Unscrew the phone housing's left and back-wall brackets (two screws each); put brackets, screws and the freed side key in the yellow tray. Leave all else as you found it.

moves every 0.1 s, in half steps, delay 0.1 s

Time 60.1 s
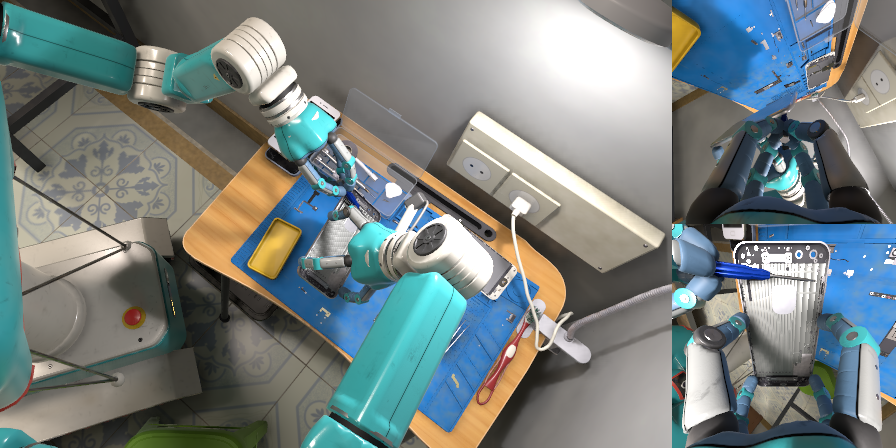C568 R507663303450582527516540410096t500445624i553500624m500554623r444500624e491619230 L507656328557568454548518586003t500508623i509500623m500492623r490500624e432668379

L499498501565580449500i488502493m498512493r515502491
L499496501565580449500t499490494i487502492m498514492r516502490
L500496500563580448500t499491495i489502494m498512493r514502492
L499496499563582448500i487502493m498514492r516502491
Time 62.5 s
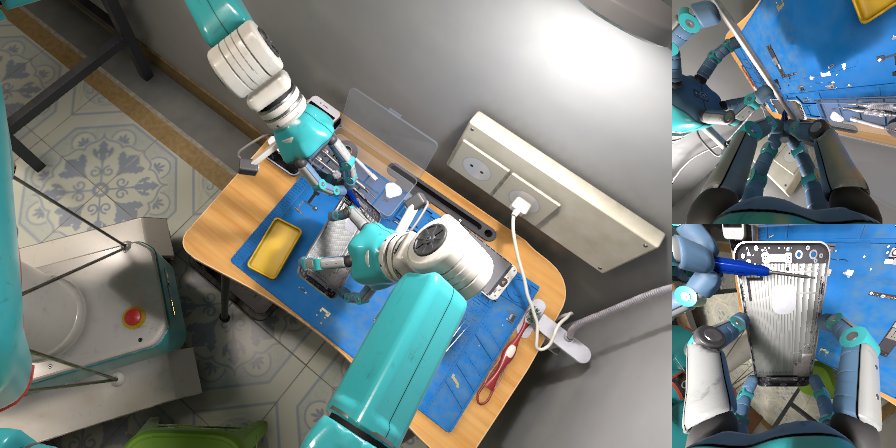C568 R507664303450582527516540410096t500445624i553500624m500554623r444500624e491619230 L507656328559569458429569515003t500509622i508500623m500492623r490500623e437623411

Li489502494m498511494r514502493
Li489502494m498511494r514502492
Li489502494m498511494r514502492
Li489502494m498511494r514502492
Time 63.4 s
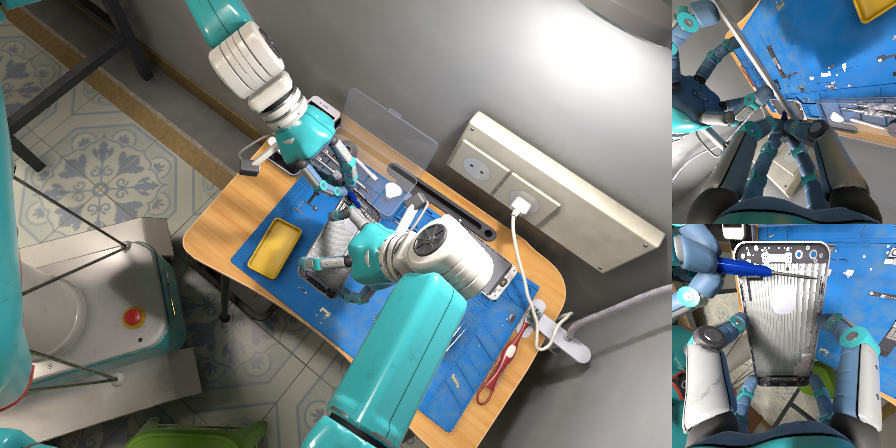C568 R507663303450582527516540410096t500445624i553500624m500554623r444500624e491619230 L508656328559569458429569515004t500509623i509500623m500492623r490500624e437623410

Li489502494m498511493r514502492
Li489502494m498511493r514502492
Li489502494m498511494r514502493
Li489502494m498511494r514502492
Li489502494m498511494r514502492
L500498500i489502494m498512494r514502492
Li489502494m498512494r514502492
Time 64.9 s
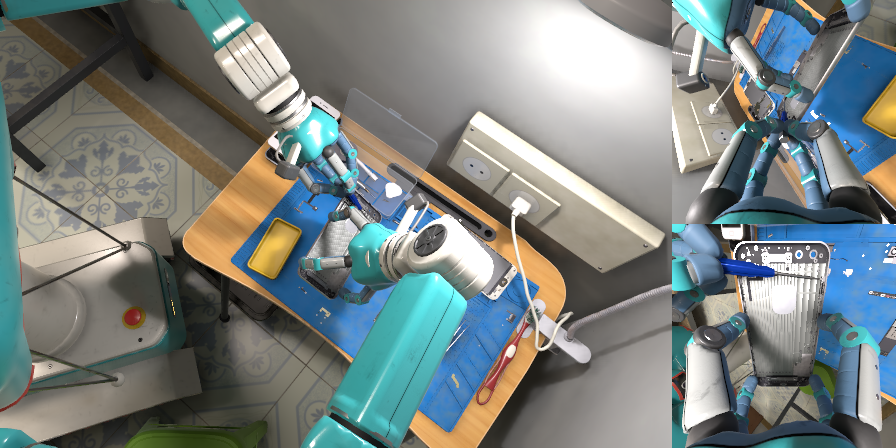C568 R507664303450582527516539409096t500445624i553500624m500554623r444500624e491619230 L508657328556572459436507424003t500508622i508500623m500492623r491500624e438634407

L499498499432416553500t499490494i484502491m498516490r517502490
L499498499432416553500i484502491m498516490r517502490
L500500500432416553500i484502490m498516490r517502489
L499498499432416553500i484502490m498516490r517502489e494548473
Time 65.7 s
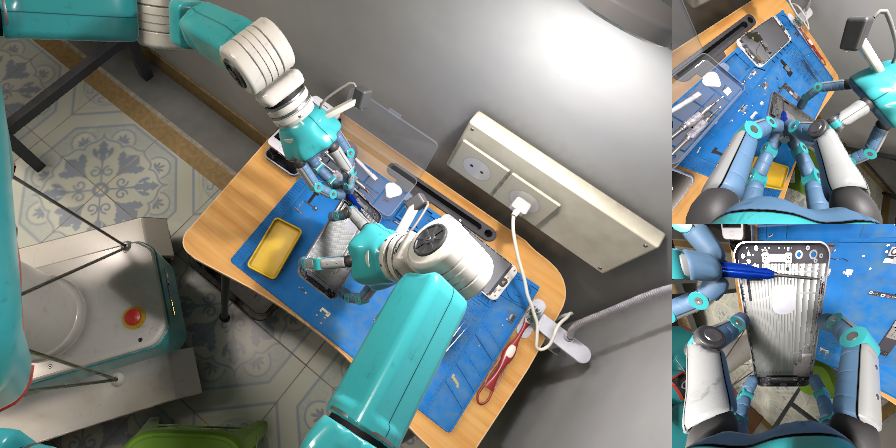C568 R507664303450582527516539409096t500445624i553500624m500554623r444500624e491618230 L508657328554571455565431468003t500508622i508500623m500492623r491500623e436652398

L500496497432416553500t499489494i484503490m498516490r517503490
L499498499432416553500i484503490m498516490r517503490e490546453
L499498499434416552500i484503490m498516490r517503490
L500498497434416552500i484503491m498516490r517503490
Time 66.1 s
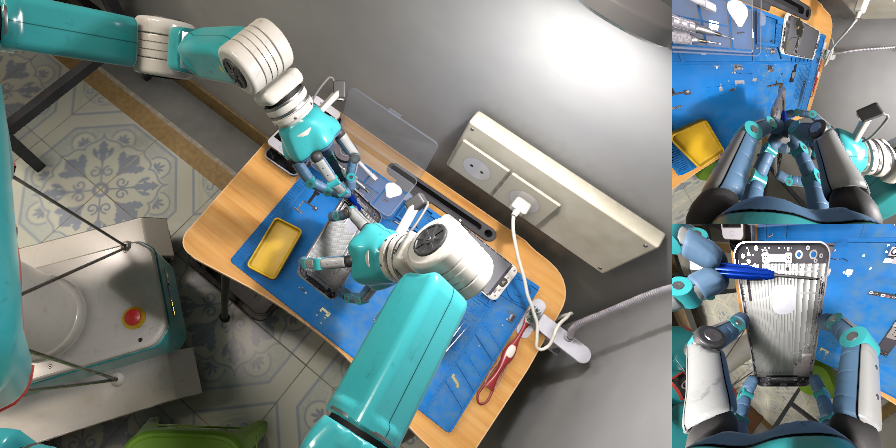C568 R507664303450582527516539409096t500445624i553500624m500554623r444500624e491619230 L508657327555569453582465545003t500508623i508500623m500492623r491500623e434661390

L500496497432416553500i484503491m498516490r517503490
L500496497432416553500i484503491m498516490r517503490
L499496499441426548500i484503490m498516490r517503490
L496492501466458528500i484503490m498516490r517503490
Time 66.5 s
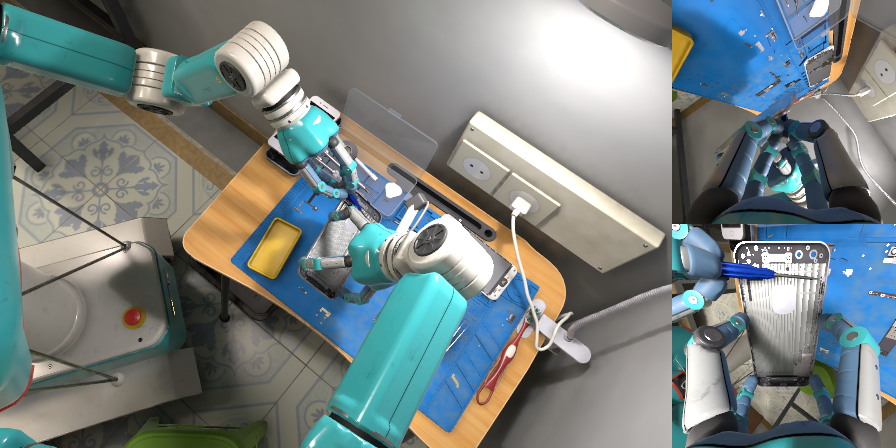C568 R507664303450582527516539409096t500445624i553500624m500554623r444500624e491619230 L508657327557568454541525588003t500508623i508500623m500492623r491500623e431669378

L493488504496496501500i484503490m498516490r517503490e502496514
L496490504531538475500t499492495i488502493m498512493r514503492e509480551
L499494501555566456500t499492496i489502494m498511494r512502494
L499496499563578448500i489502494m498511494r513502493
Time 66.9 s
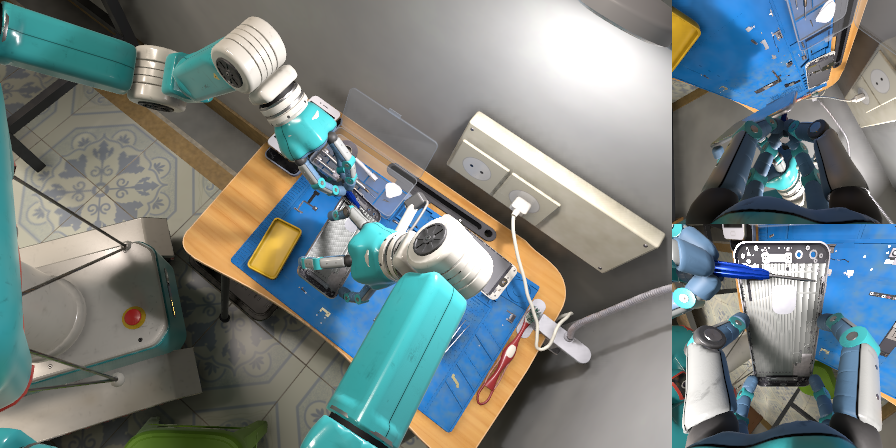C568 R507663303450582527516540410096t500445624i553500624m500554623r444500624e491619230 L507656328557568454548518586003t500509623i509500623m500492623r490500623e432668380

L497496500565582449500t499491495i488502493m498512493r514502492
L499498501565582449500t499490494i487503492m498513492r516503491
L499498501565580449500t499491495i488503494m498512494r514502492
L499496501563580448500t499490494i487503492m498513492r516503491
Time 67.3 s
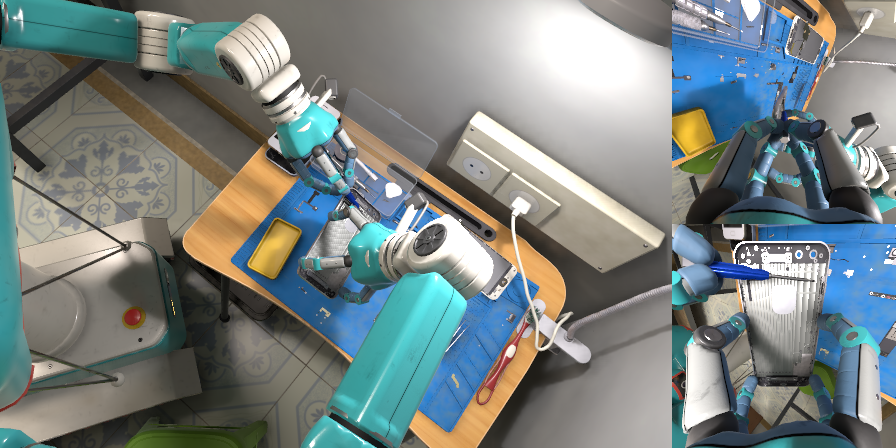C568 R507663303450582527516540410096t500445624i553500624m500554623r444500624e491619230 L507656328555569453583460539003t500508623i508500623m500491623r490500624e434660392

L500496500563582448500i485503491m498515491r517503490
L500498500566582448500t499489493i484503490m498517489r518503489
L499496501566580448500i484503490m498516490r518503489
L499496501563580448500i484503490m498516490r518503489
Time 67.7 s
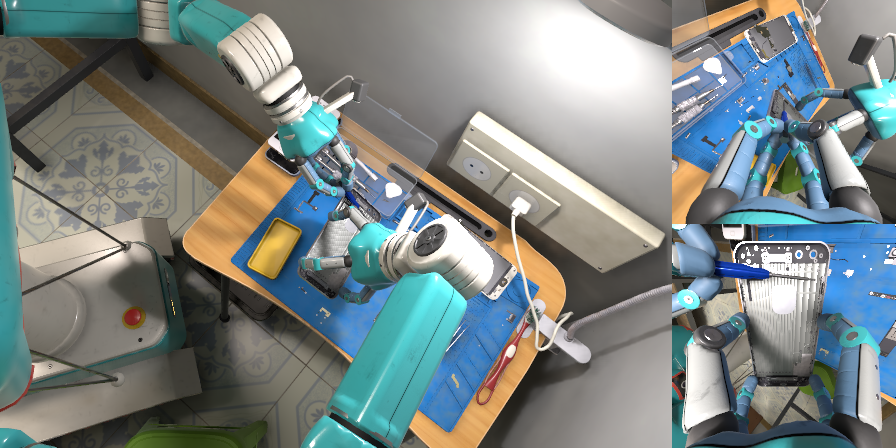C568 R507664303450582527516540410096t500445624i553500624m500554623r444500624e491619230 L507656328553572455562431464003t500508622i508500623m500492623r491500623e436651399

L499496501563582448500t499490494i484503491m498516490r517503490
L499496499565582449500i484503491m498516490r517503490
L499496499565580449500i484503491m498516490r517503490
L500496500565580449500i484503490m498516490r518503489
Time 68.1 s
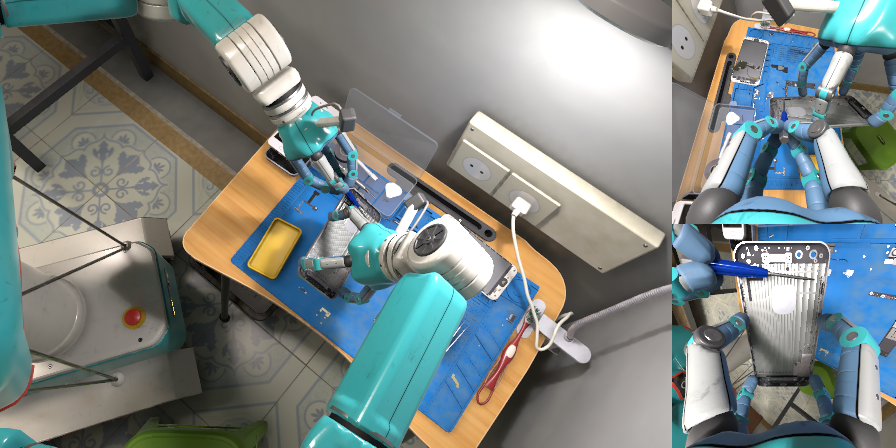C568 R507663303450582527516540410096t500445624i553500624m500554623r444500624e491619230 L507656328554573457500449414003t500508622i508500623m500492623r491500623e437642405

L500496500565580447500i484503490m498516490r518503489e501478510
L499496499563582448500i484503490m498516490r518503489
L500498500565582449500t499489494i484503491m498516490r517503490
L500494500566580448500i484503491m498516490r517503490
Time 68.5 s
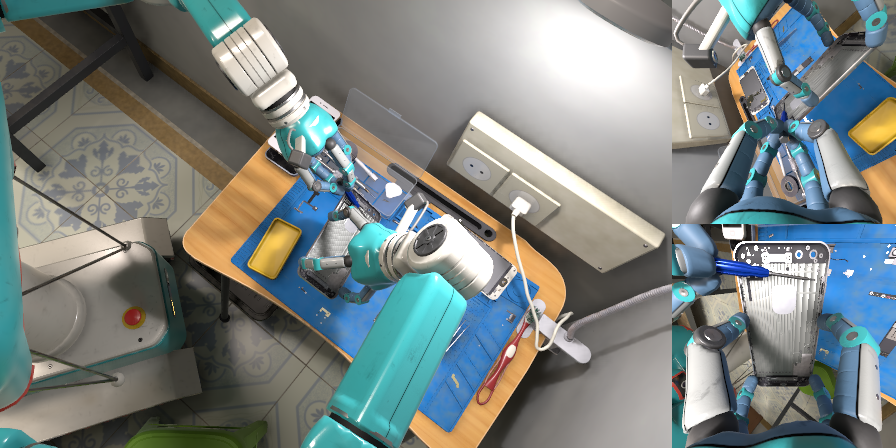C568 R507664303450582527516540410096t500445624i553500624m500554623r444500624e491619230 L508656328556572459438504422003t500508622i508500623m500492623r491500623e437635407

L497496500566580448500i484503491m498516490r517503490
L497496500565580449500i484503490m498516490r518503489
L499496499560576453500i484503490m498516490r518503489
L499496499549560461500i484503490m498516490r518503489
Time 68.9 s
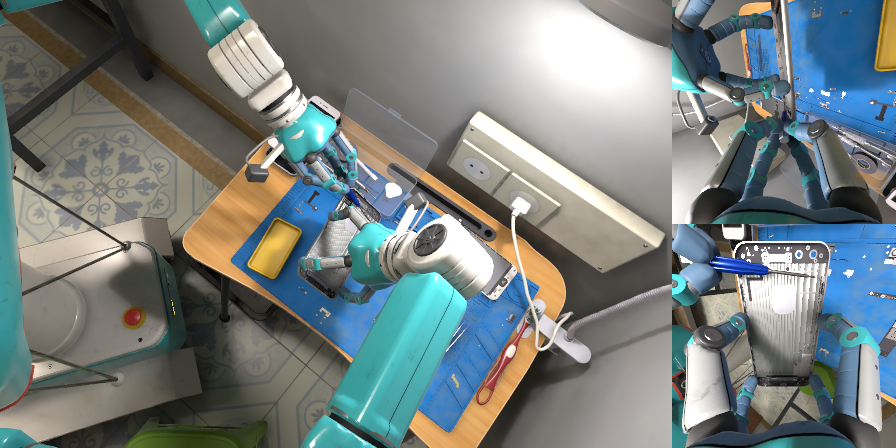C568 R507663303450582527516540410096t500445624i553500624m500554623r444500624e491619230 L507656328559570459420557482003t500508623i508500623m500492623r491500623e437627410

L500496500532540473500i484503490m498516490r517503490
L499498501516520488500t499491495i488502493m498513493r514503492
Lt499492496i489502494m498511494r513502493
Li489502494m498511494r514502492
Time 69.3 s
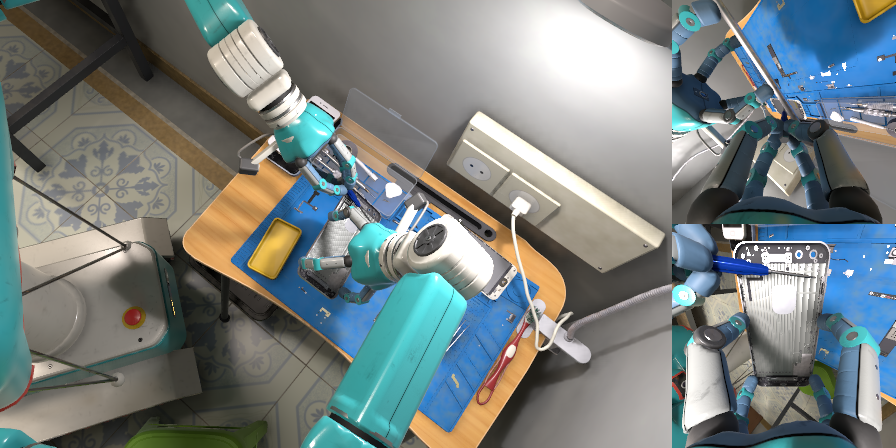C568 R507663303450582527516540410096t500445624i553500624m500554623r444500624e491619230 L508656328559569458429569514003t500508623i509500623m500492623r490500623e437623411

L499496499500500500500i489502494m498511494r514502493
Li489502494m498511494r514502493
Li489502494m498511494r514502493
Li489502494m498511494r514502492
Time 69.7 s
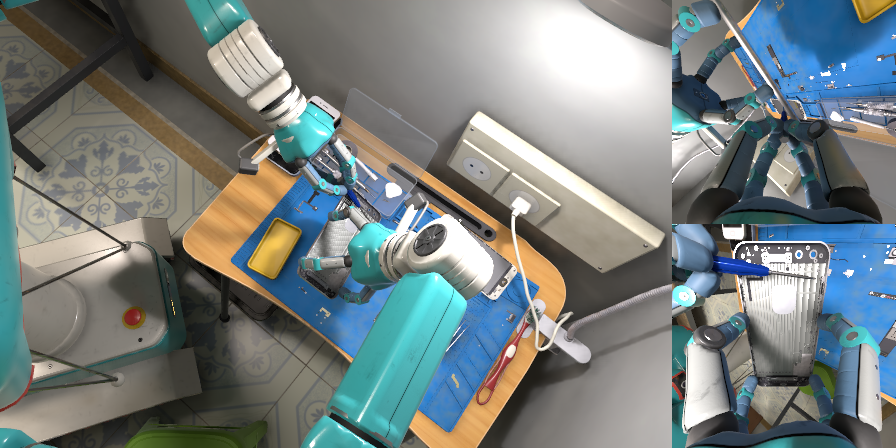C568 R507663303450582527516540410096t500445624i553500624m500554623r444500624e491619230 L507656328559569458429569515004t500508623i509500623m500491623r490500624e437623411

L500498497i489502494m498511494r514502492
L500500497i489502494m498511494r514502492
L502502496i489502494m498511494r514502492
L503502497i489502494m498511494r514502492
Li489502494m498511494r514502492
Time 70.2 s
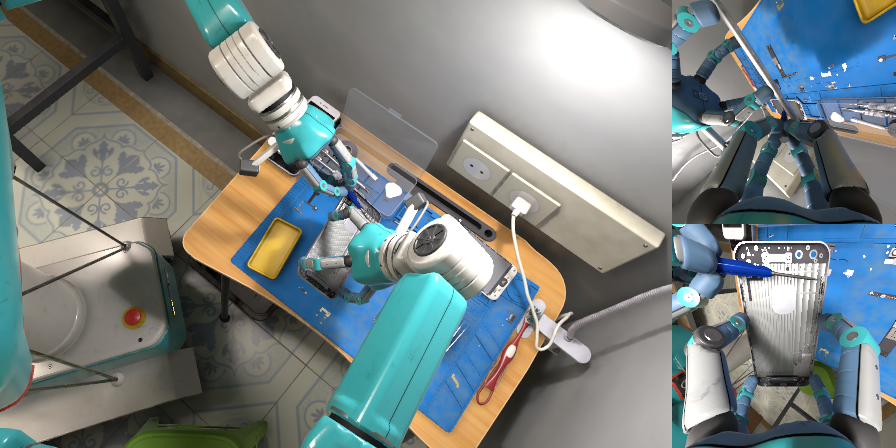C568 R507663303450582527516540410096t500445624i553500624m500554623r444500624e491619230 L508656328559569458429569515004t500508623i509500623m500491623r490500624e437623410

Li489502494m498511494r514502492
Li489502494m498511494r514502492
Li489502494m498511494r514502492
Li489502494m498511494r514502492
Li489502494m498511494r514502492
L497496500t500492495i489502494m498511494r514502492
L496494501i489502494m498511494r514502492
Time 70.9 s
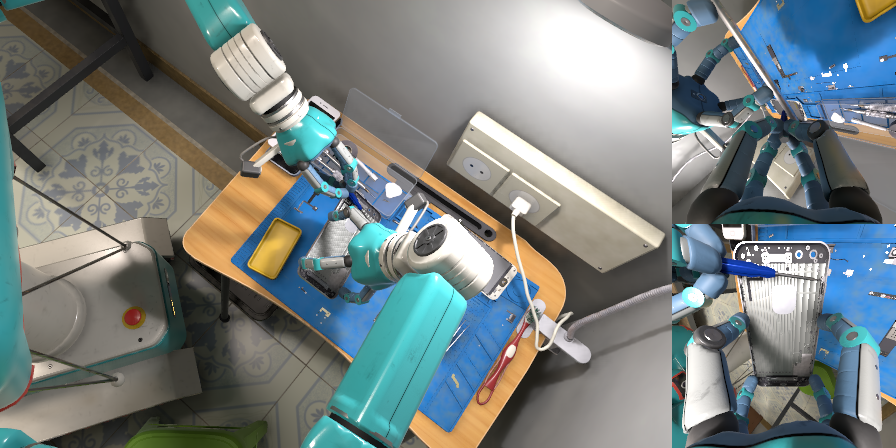C568 R507663303450582527516540410096t500445624i553500624m500554623r444500624e491619230 L508657328559569458429569514004t500508623i509500623m500491623r491500624e438624410

L494492503i489502494m498511494r514502492
Li489502494m498511494r514502492
Li489502494m498511494r514502493
Li489502494m498511494r514502493
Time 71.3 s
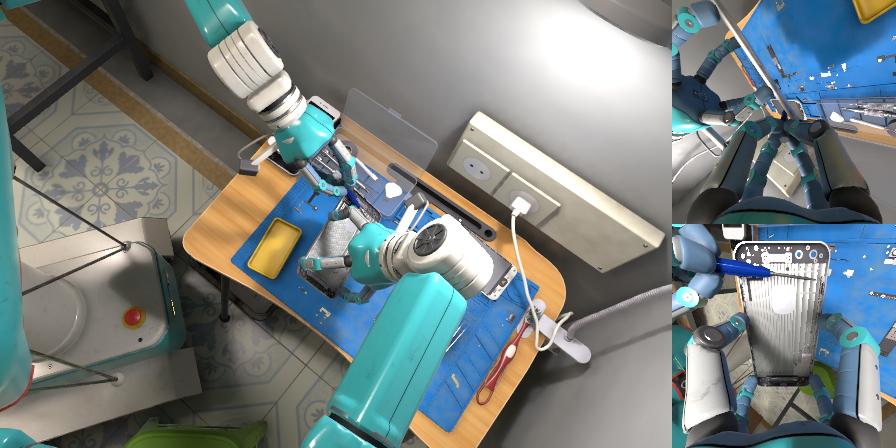C568 R507663303450582527516540410096t500445624i553500624m500554623r444500624e491619230 L508656328559569458429569514004t500508623i509500623m500491623r491500624e437623411

Li489502494m498511494r514502493
Li489502494m498511494r514502492
Li489502494m498511494r514502492
Li489502494m498511494r514502492
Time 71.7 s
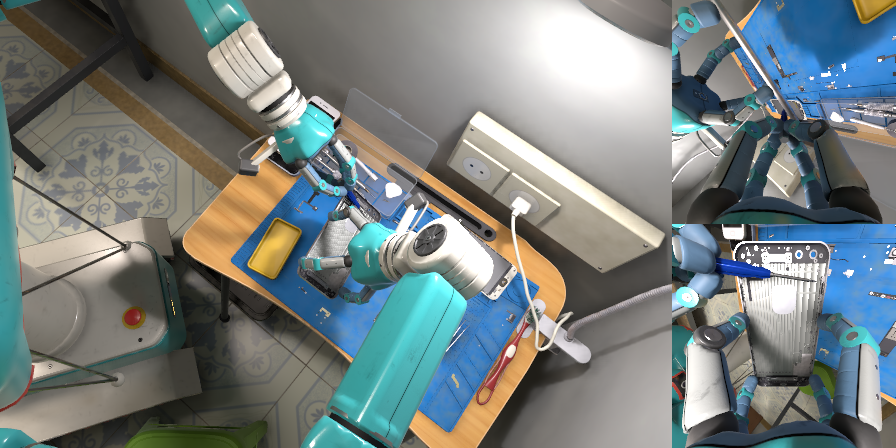C568 R507663303450582527516540410096t500445624i553500624m500554623r444500624e491619230 L508656328559569458429569514004t500508623i509500623m500491623r491500624e437623411

L500498500i489502494m498511494r514502492
L501498501i489502494m498511494r514502492
L503500500i489502494m498511494r514502492
L501502499i489502494m498511494r514502492
L500500497i489502494m498511494r514502492
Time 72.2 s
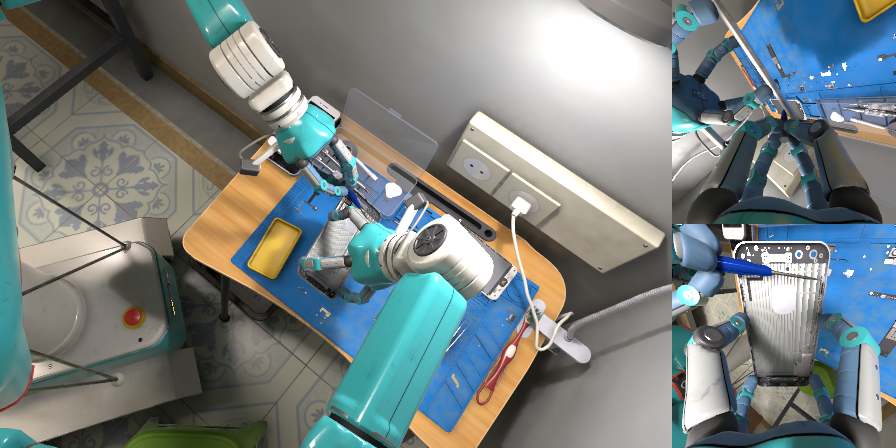C568 R507663303450582527516540410096t500445624i553500624m500554623r444500624e491619230 L508656328559569458429569514004t500508623i509500623m500491623r491500624e437623411

Li488502494m498511494r514502492
Li488502494m499511494r514502492
Li488502494m499511494r514502492
Li488502494m499511494r514502492
Li488502494m499511494r514502492
Li488502494m499511494r514502492
L501498499i488502493m499511494r514502492
L501500499493490507500i488502493m499511494r514502492
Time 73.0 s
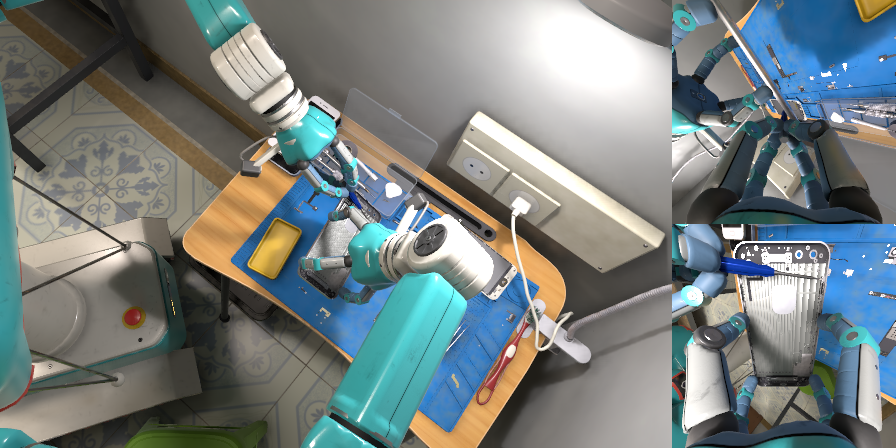C568 R507664303450582527516540410096t500445624i553500624m500554623r444500624e491619230 L508657328559569458429569514004t500508623i509500623m500491623r491500624e437624410

L500500497466460525500i488502493m499512493r514502492
L499500499444430543500t500491495i486503492m499514492r516502490
L500500500434418552500t500490495i484503491m499516491r517503490
L500498500432416553500t500489494i483503490m499517490r518503489
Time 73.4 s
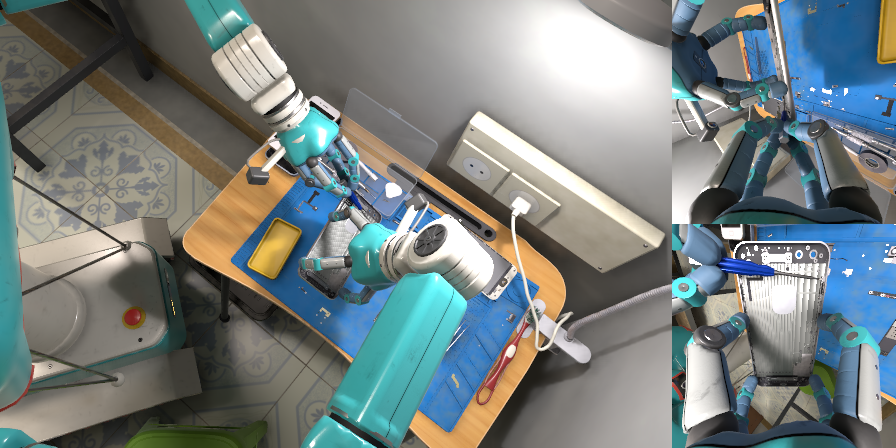C568 R507664303450582527516539409096t500445624i553500624m500554623r444500624e491619230 L508657328558570459419550470003t500508622i509500623m500491623r491500624e438627409

L500498500432416553500i483503490m499516490r518503489
L499498499432416553500i483503490m499516490r518503489
L500500500432414553500i484503490m499516490r518503489
L499500499432414553500i484503490m499516490r518503489
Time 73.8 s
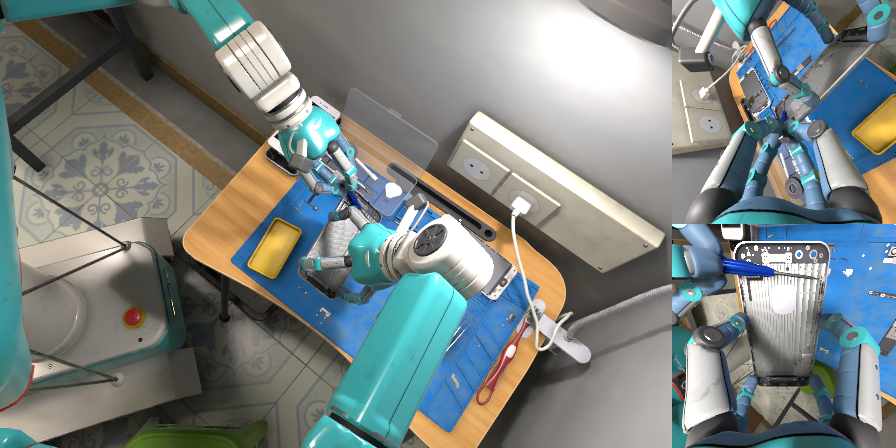C568 R507664303450582527516539409096t500445624i553500624m500554623r444500624e491619230 L508657328556572459448491415003t500508623i508500623m500492623r491500624e438636406

L499498499432416553500i483503490m499516490r518503489
L499498499432416553500i484503490m499516490r518503489
L499498499432416553500i484503490m499516490r518503489e493550474
L500500500432416553500i484503490m499516490r518503489
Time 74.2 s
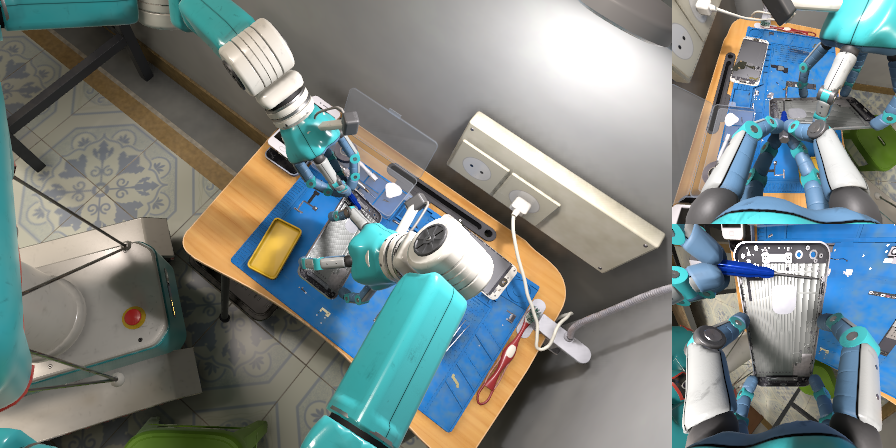C568 R507664303450582527516539409096t500445624i553500624m500554623r444500624e491619230 L508657328554572457518440422003t500508623i508500623m500492623r491500624e437644403

L500500500432416553500i484503490m499516490r518503489
L499500499432416553500i484503490m499516490r518503489
L500498497432414553500i484503490m499516490r518503489
L500496497432414553500i484503490m499516490r518503489
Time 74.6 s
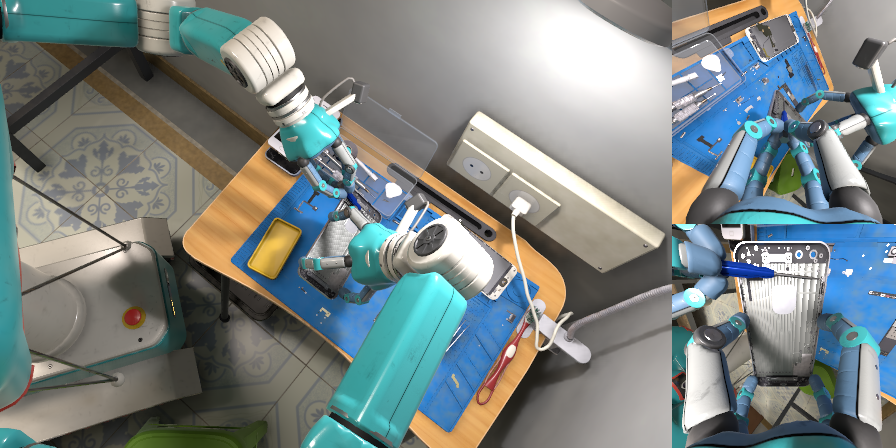C568 R507664303450582527515539409096t500445624i553500624m500554623r444500624e491619230 L508657328554571454575435487003t500508623i508500623m500492623r491500624e435654397

L500496497432416553500i484503490m499516490r518503489e490546453
L500498497432416553500i484503490m499516490r518503489
L500498497434416555500i484503490m499516490r518503489
L499496499434416555500t500490494i484503490m499516490r518503489
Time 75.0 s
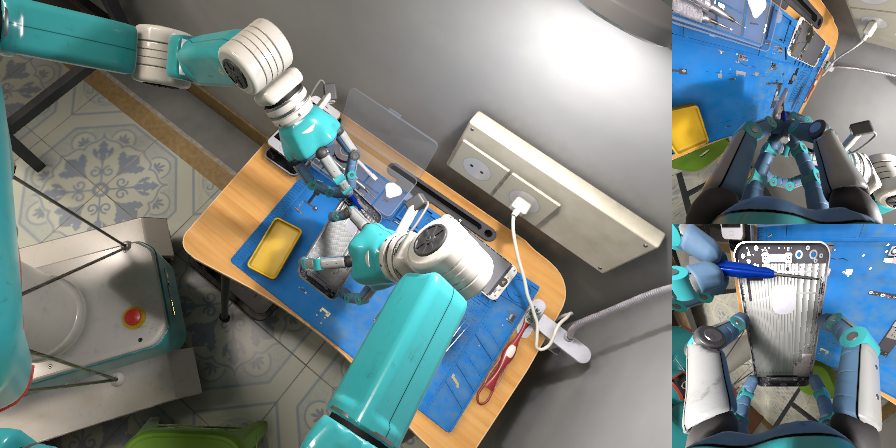C568 R507664303450582527515539409096t500445624i553500624m500554623r444500624e491619230 L508657328556569453577479561003t500508623i508500623m500492623r491500624e433664387

L500496497434416552500i484503490m499516490r518503489e486534434
L499496499441426545500i484503490m499516490r518503489
L496492501465456527500i484503490m499516490r518503489e494512473
L494490503497496503500i485503491m499515491r517503490e503492521
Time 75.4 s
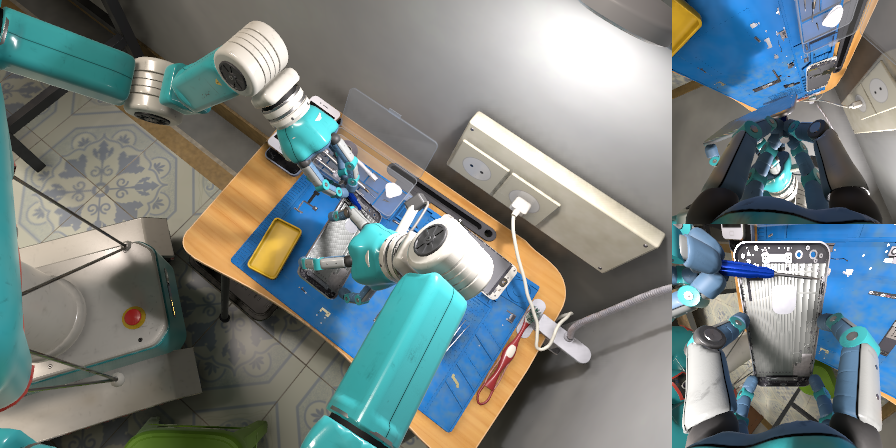C568 R507664303450582527516540409096t500445624i553500624m500554623r444500624e491619230 L508657328558568454530535589003t500508623i508500623m500492623r491500624e431670375

L496490501531538475500t500493496i489502494m499511494r513502493e509478554
L496494501555568456500i489502494m499511494r513502493
L497498500565580449500t500492496i489502494m499511494r514502492
L499496501566580448500i488503494m499512494r514503492
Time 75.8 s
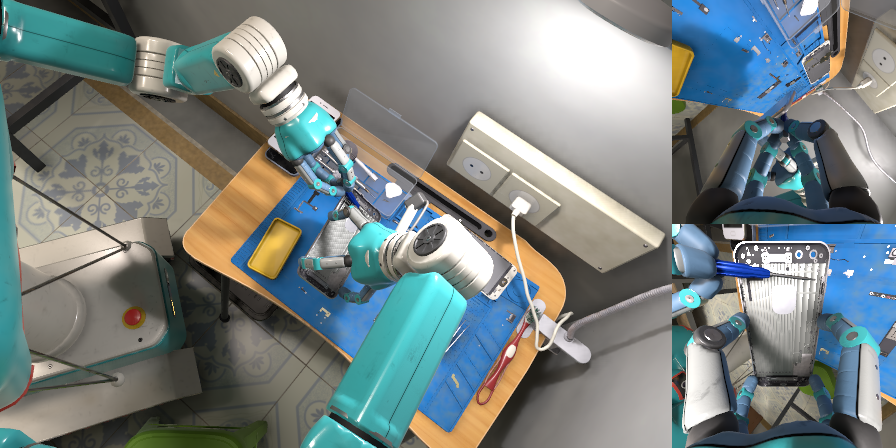C568 R507663303450582528516540410096t500445624i553500624m500554623r444500624e491618230 L507656328557568453561503579004t500509623i509500623m500492623r491500624e432667383

L499496501565580449500t500491494i486503492m499513492r516503490
L499496501565580449500t500490494i484503491m499515491r517503490
L500496500563582448500t500489494i483503490m499517490r518503489
L500496500563582448500i483503490m499516490r518503489
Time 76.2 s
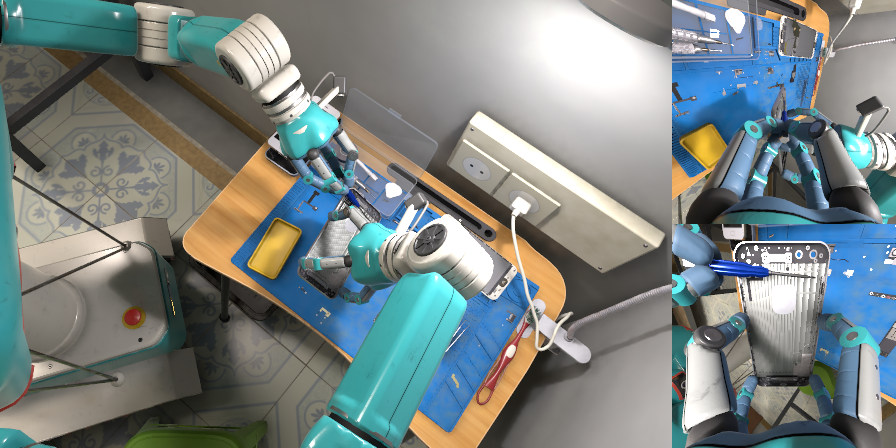C568 R507663303450582527516540410096t500445624i553500624m500554623r444500624e491619230 L507656328555570454583449521003t500508622i509500623m500492623r491500624e434658394

L499498501565580449500i483503490m499516490r518503489
L497496500565580449500i483503490m499516490r518503489
L500496500563580448500i483503490m499516490r518503489
L500496500563582448500i483503490m499516490r518503489
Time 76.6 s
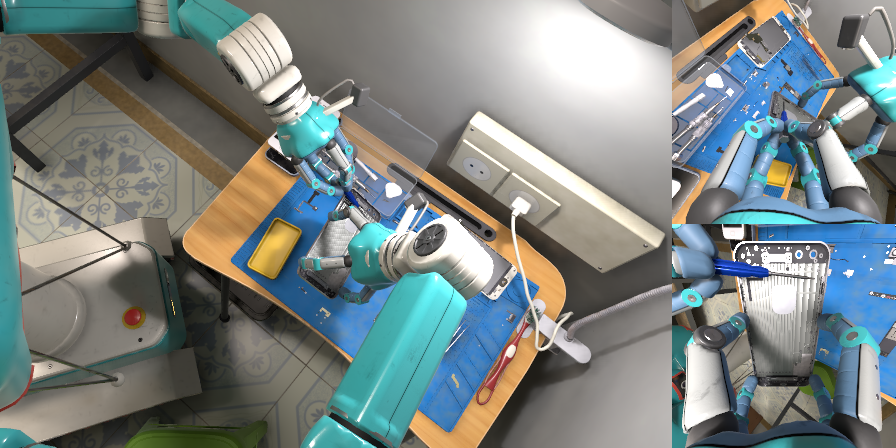C568 R507663303450582527516540410096t500445624i553500624m500554623r444500624e491619230 L507656328553572455550431448003t500508623i509500623m500492623r491500624e436648401

L499496501566582448500i483503490m499516490r518503489
L499496501566580448500i483503490m499516490r518503489
L499496499565580449500i483503490m499516490r518503489
L499496499565580449500i483503490m499516490r518503489e502480509
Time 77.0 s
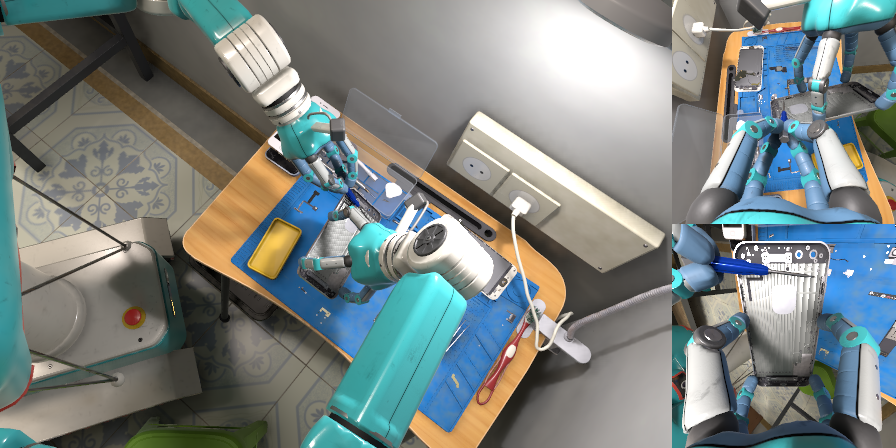C568 R507663303450582527516540410096t500445624i553500624m500554623r444500624e491619230 L507656329555572458482461410003t500508623i509500623m500492623r491500624e437639406

L499496499565582449500i483503490m499516490r518503489
L500498500565582449500i483503490m499516490r518503489
L500494500565582447500i483503490m499516490r518503489
L497496500563580448500i483503490m499516490r518503489
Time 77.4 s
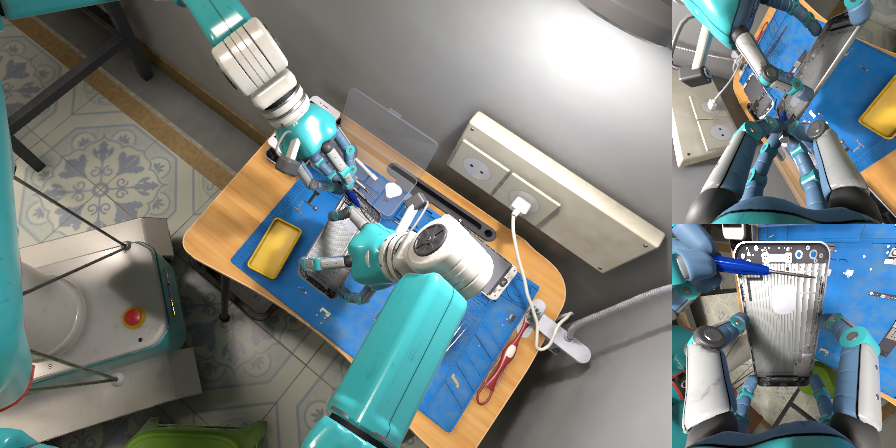C568 R507663303450582527516540410096t500445624i553500624m500554623r444500624e491619230 L508656328557571459428519433003t500508623i509500623m500492623r491500624e438633408

L499498499565580449500i483503490m499516490r518503489
L500496500562576452500i483503490m499516490r518503489
L500496500549560461500i483503490m499516490r518503489
L499496501534540475500i483503490m499516490r518503489
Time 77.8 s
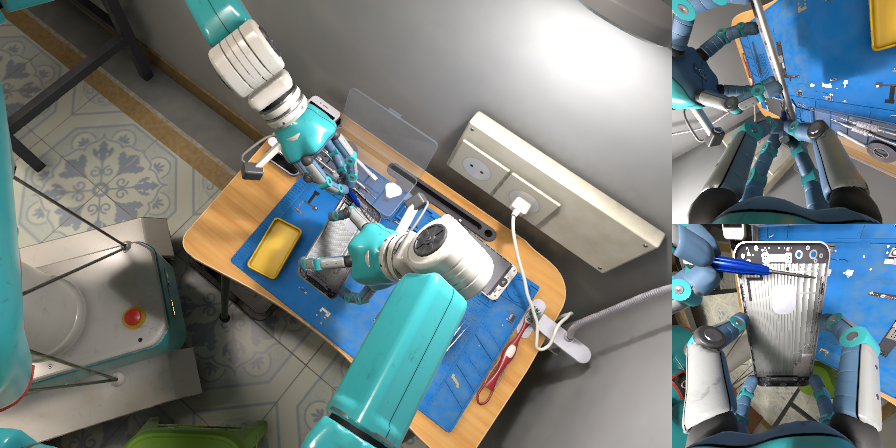C568 R507663303450582527516540410096t500445624i553500624m500554623r444500624e491619230 L508656329559569458423564498003t500508623i509500623m500492623r491500624e437626410

L497498500516520488500t500491495i487503493m499513493r514503492
L499496499504506496500t500492496i488503494m499511494r513503493
Li488503494r513503493
Li488503493r513503492
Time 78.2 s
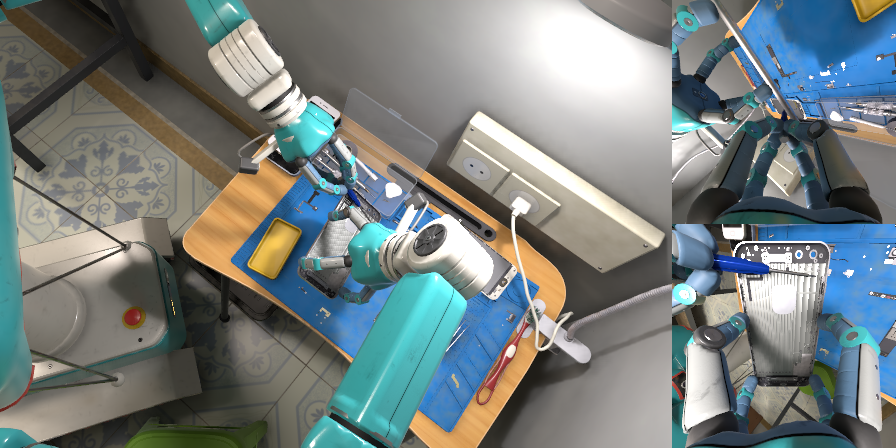C568 R507664303450582527516540410096t500445624i553500624m500554623r444500624e491619230 L508656328559569458429569515003t500508623i509500623m500491623r491500624e437624411

Lt500492495i488503493r513503492
Li488503493r513503492
L499498499i488503493r514503492
L497500497i488503494r514502493
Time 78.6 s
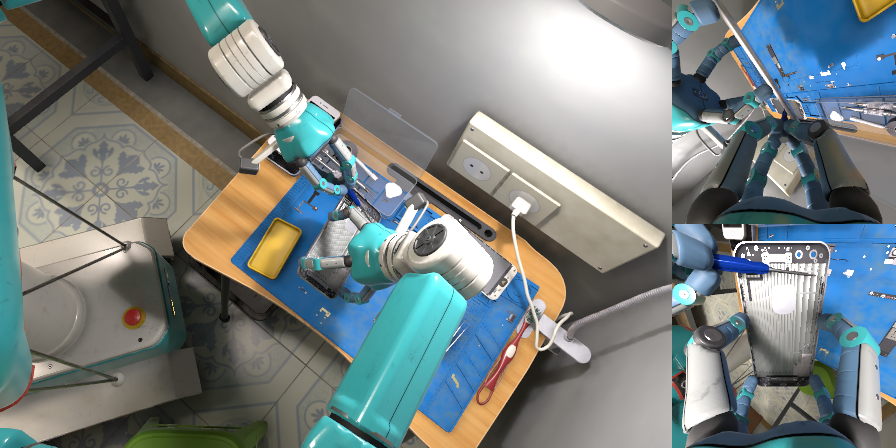C568 R507663303450582527516540410096t500445624i553500624m500554623r444500624e491619230 L508656328559569458429569514003t500508623i509500623m500491623r490500623e437624411

L497502497i488503494r513502493
L500502497i488503494r514502493
L502500496i488503493r514503492
Li488503493r514503493
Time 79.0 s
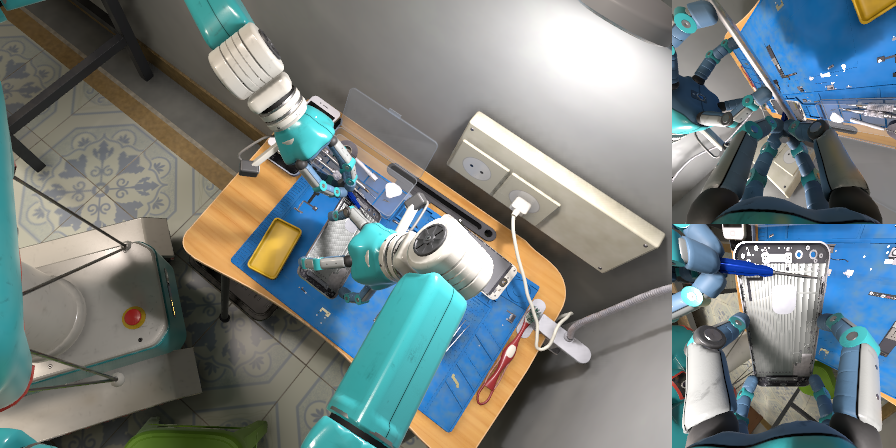C568 R507663303450582527516540410096t500445624i553500624m500554623r444500624e491619230 L508657328559569458429569514003t500508623i509500623m500491623r490500624e437624411

L500498500i488503493r513503493
Li488503493r514503492
Li488503493r514503492
Li488503493r514503492
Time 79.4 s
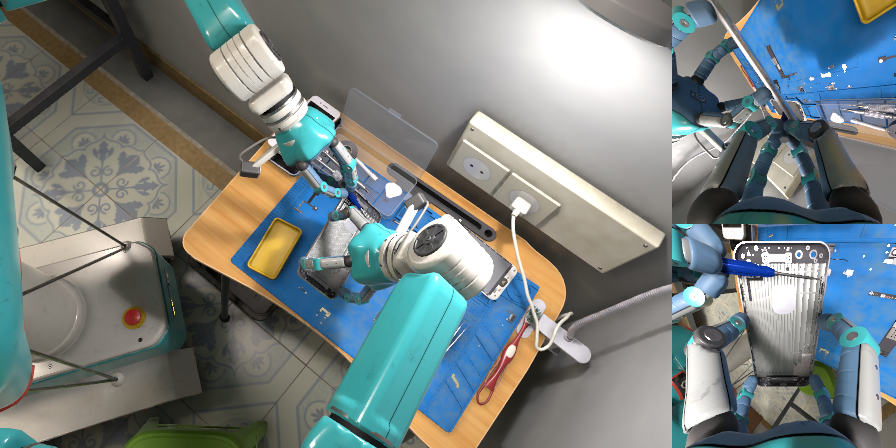C568 R507664303450582527516540410096t500445624i553500624m500554623r444500624e491619230 L508657328559569458429569514003t500508623i509500623m500491623r491500624e437624410

Li488502493r513502492
Li488502493r513502492
L496492501i488502494r513502493
L494490503i488502494r513502493
Li488502494r513502493
Li488502493r513502493
Li488502493r513502493
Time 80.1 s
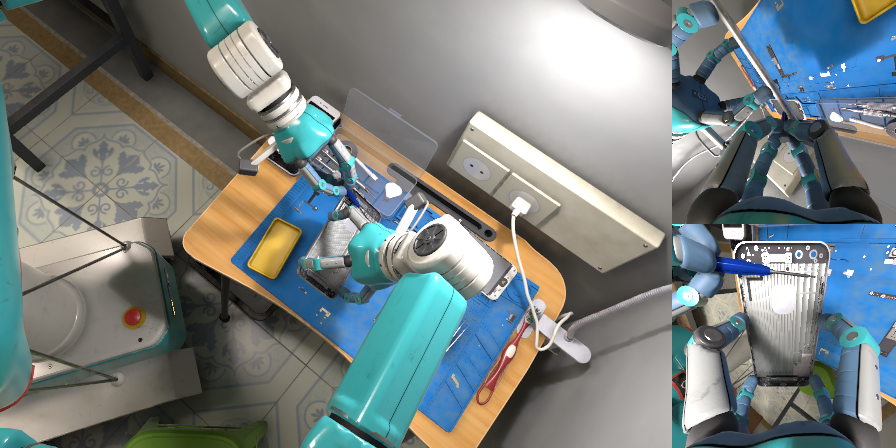C568 R507663303450582527516540410096t500445624i553500624m500554623r444500624e491619230 L507656328559569458429569514003t500508623i509500623m500491623r490500623e437624411

Li488502493r513502493
Li488502493r513502493
Li488502493r513502493
Li488502493r513502493
L499498499i488502493r513502493
L500498497i488502493r513502493
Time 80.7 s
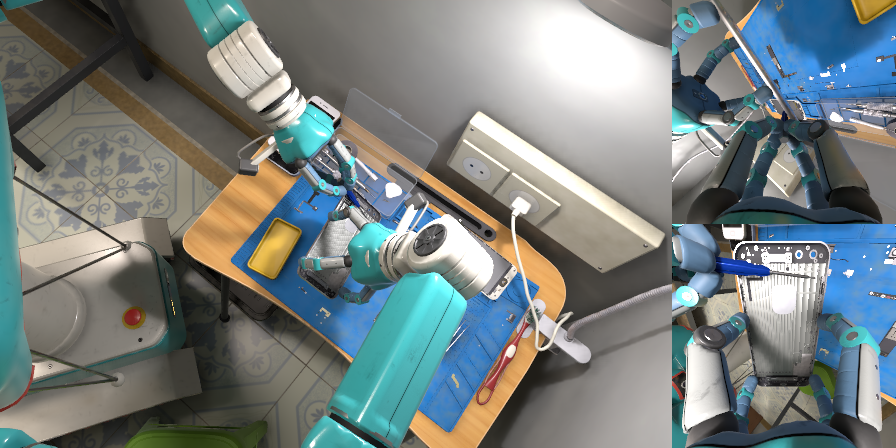C568 R507663303450582527516540410096t500445624i553500624m500554623r444500624e491619230 L507656328559569458429569514003t500508623i509500623m500491623r490500623e437624411

L502500496i488502493r513502493
L503502497i488502493r513502493
L501500499i488502493r513502493
Li488502493r513502493
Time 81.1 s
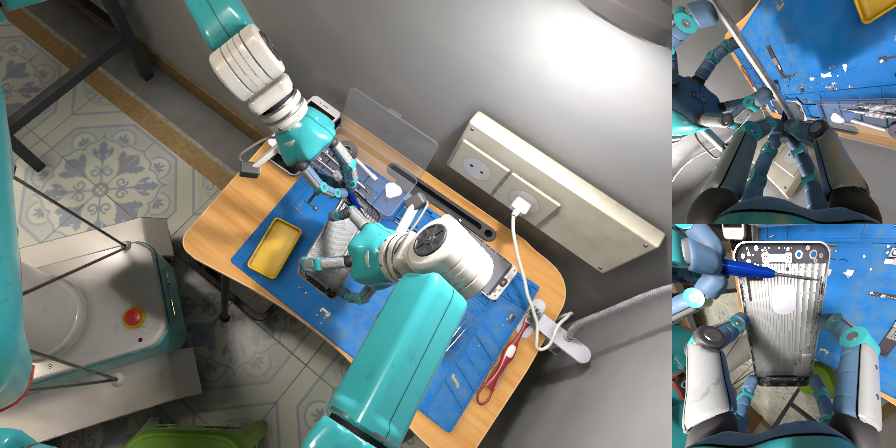C568 R507663303450582527516540410096t500445624i553500624m500554623r444500624e491619230 L508657328559569458429569514003t500508623i509500623m500491623r490500623e437624410

Li488502493r513502493
Li488502493r513502493
Li488502493m500512493r513502493
Li488502493r513502493
L497496500i488502493r513502493
L496492501i488502493r513502493
L496490504i488502493r513502493
Li488502493r513502493
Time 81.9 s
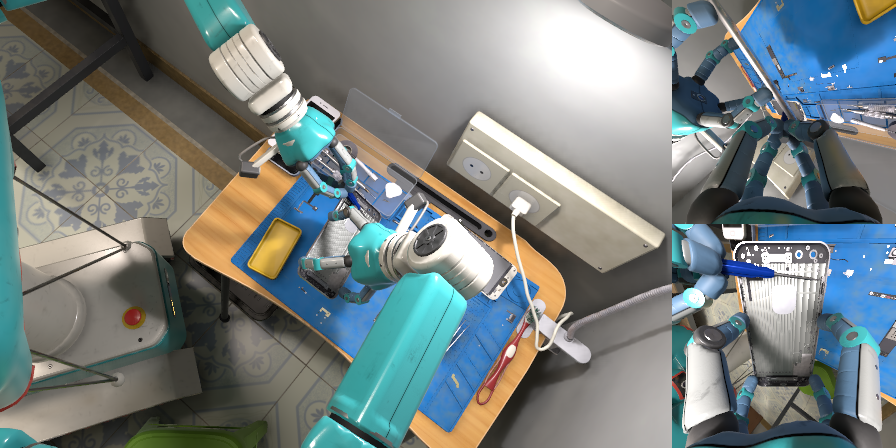C568 R507663303450582527516540410096t500445624i553500624m500554623r444500624e491619230 L508657328559569458429569514003t500508623i509500623m500491623r490500623e437624410

Li488502493r513502493
Li488502493r513502493
Li488502493r513502493
Li488502493r513502493
Li488502493r513502493
Li488502493r513502493
L499498499i488502493r513502493
L500500497i488502493r513502493
L502502496i488502493r513502493
Li488502493r513502493
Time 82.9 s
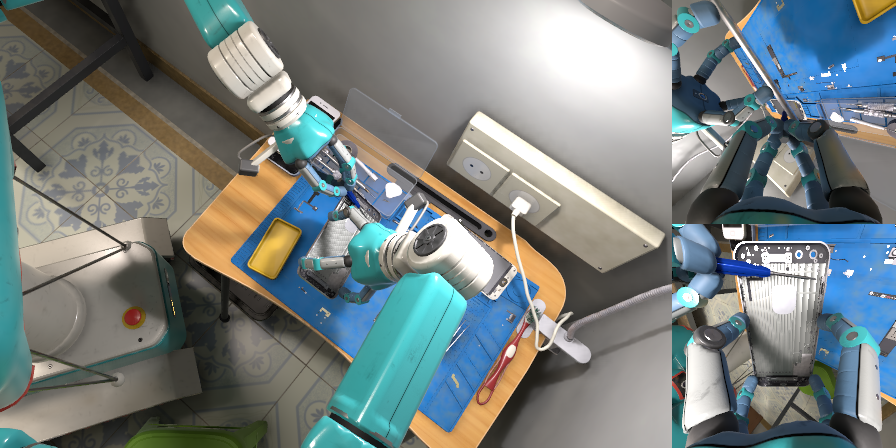C568 R507663303450582527516540410096t500445624i553500624m500554623r444500624e491619230 L508656328559569458429569514003t500508623i509500623m500491623r490500623e437624411

L501498499i488502493r513502493
Li488502493r513502493
Li488502493r513502493
Li488502493r513502493
